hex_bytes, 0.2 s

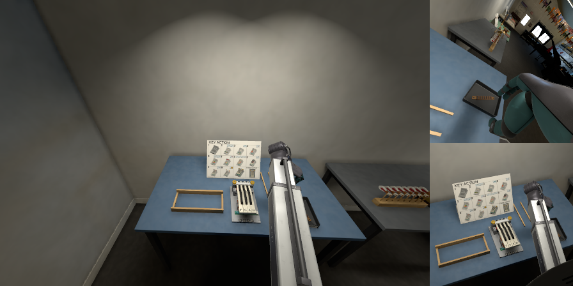R 421 618 556, 0 100 0, 97 0 -25, 51, tips 15 15 122, 24 81 123, 6 81 123, -8 32 78, -18 32 71. Base. Camera 872, 0 56 83, 100 0 0

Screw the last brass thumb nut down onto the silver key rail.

8008008008008008004018007B0801800852801800855801800800800800800800800800800
